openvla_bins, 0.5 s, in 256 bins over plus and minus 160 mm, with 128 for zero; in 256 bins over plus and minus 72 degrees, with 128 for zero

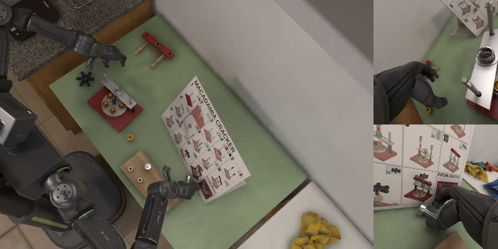R 4 240 1529, 2 -1 100, 98 18 -1, 32, tips 13 17 104, 20 62 105, 5 61 105, -8 34 56, -18 33 50. L -302 -251 1591, -4 33 94, -97 21 -12, 48, tips 12 -9 105, 20 -70 106, 5 -69 105, -8 -33 55, -18 -33 50. Base. Camera 1550, 4 -33 -94

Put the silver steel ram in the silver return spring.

128 130 133 128 128 128 100 128 128 128 128 128 128 128 128 128 128 128 128 128 128 128 128 128 128 128 128 128 153 128 128 128 128 128 128 128 128 128 128 128 128 128 128 128 128 128 128
